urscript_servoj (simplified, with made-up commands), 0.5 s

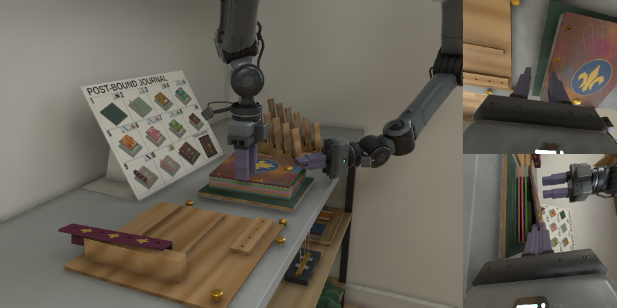R joints -10 23 -58 85 22 23 100, 336 13 886, 77 64 -7, 0 10 100, 3. L joints 75 31 -113 94 -60 -15 -29, 423 167 903, 0 0 -100, 0 -100 0, 36. Torso joints 663. Base. Camera 87 997 1220, 39 -87 -29, -91 -41 -1
right: servoj([-0.1807, 0.3989, -1.0080, 1.4760, 0.3898, 0.4080, 1.7390])
right: rq_move(246)
left: servoj([1.3042, 0.5423, -1.9731, 1.6407, -1.0437, -0.2579, -0.4977])
left: rq_move(158)
set_torso([0.663])
set_base([0.000, 0.000, 0.0000])

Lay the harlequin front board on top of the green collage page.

right: servoj([-0.1810, 0.3996, -1.0077, 1.4770, 0.3903, 0.4072, 1.7390])
right: rq_move(219)
left: servoj([1.2889, 0.5000, -2.0042, 1.5812, -0.9991, -0.2495, -0.5099])
set_base([0.000, 0.000, -0.0001])
